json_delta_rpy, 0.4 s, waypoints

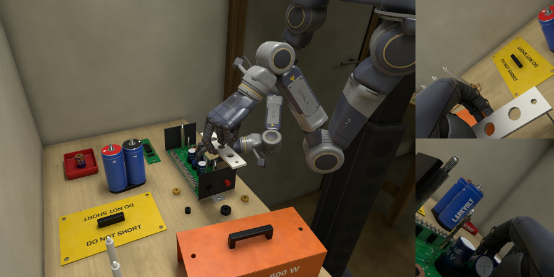R 437 -59 46, 68 -17 -71, 72 -7 70, 29, tips 15 25 125, 23 68 126, 7 69 126, -10 41 66, -22 39 60. L 430 162 242, 0 0 -100, -95 -31 0, 30, tips 14 -23 124, 24 -68 126, 6 -69 126, -10 -43 56, -22 -42 51. Base. Camera 566 731 611, -15 -84 -51, -99 16 3

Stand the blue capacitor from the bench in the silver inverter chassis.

{"right": {"position": {"x": 0.1, "y": 0.4, "z": 0.1}, "rotation": {"roll": 0.0, "pitch": 0.1, "yaw": 0.1}, "grip": 0.11, "thumb": {"thumb_x": 1.0, "thumb_y": 9.8, "thumb_z": -2.3}, "index": {"index_x": -0.1, "index_y": -7.4, "index_z": -1.6}, "middle": {"middle_x": -1.0, "middle_y": -5.4, "middle_z": -1.7}, "ring": {"ring_x": 0.0, "ring_y": 0.0, "ring_z": -0.6}, "little": {"little_x": 1.0, "little_y": 0.0, "little_z": -2.0}}, "left": {"position": {"x": -0.6, "y": -0.1, "z": 0.2}, "rotation": {"roll": 0.0, "pitch": -0.2, "yaw": -0.5}, "grip": 0.17, "thumb": {"thumb_x": 3.0, "thumb_y": -25.8, "thumb_z": -7.9}, "index": {"index_x": -1.4, "index_y": 13.5, "index_z": -3.2}, "middle": {"middle_x": 0.0, "middle_y": 12.6, "middle_z": -4.5}, "ring": {"ring_x": -0.2, "ring_y": 0.2, "ring_z": -0.1}, "little": {"little_x": 0.9, "little_y": 1.3, "little_z": 1.0}}, "base": {"forward": -0.1, "left": 0.0, "turn_left": 0.0}}
